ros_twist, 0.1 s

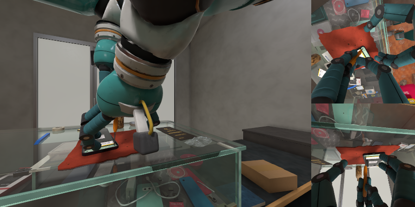R 420 -51 46, 71 9 -69, -12 99 0, 75, tips 0 -46 146, 12 46 146, -12 45 146. L 458 -35 98, 9 -4 -99, -92 38 -10, 0, tips 0 -7 136, 12 -22 155, -12 -16 156. Base. Head -22 0. Camera 191 -34 113, 92 -38 0, -38 -92 0

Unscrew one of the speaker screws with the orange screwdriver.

right_twist: {linear: {x: 0.000, y: 0.000, z: 0.000}, angular: {x: 0.00, y: 0.00, z: 0.00}}
right_gripper: {position: 0.074}
right_thumb: {thumb_x: 0.000, thumb_y: 0.000, thumb_z: 0.000}
right_index: {index_x: 0.000, index_y: 0.000, index_z: 0.000}
right_middle: {middle_x: 0.000, middle_y: 0.000, middle_z: 0.000}
left_twist: {linear: {x: 0.002, y: -0.024, z: -0.001}, angular: {x: -0.02, y: -0.04, z: 1.83}}
left_gripper: {position: 0.000}
left_thumb: {thumb_x: 0.000, thumb_y: 0.000, thumb_z: 0.000}
left_index: {index_x: 0.000, index_y: 0.000, index_z: 0.000}
left_middle: {middle_x: 0.000, middle_y: 0.000, middle_z: 0.000}
cmd_vel: {linear: {x: 0.000, y: 0.000}, angular: {z: 0.00}}
head: {pan: 0.00, tilt: 0.00}
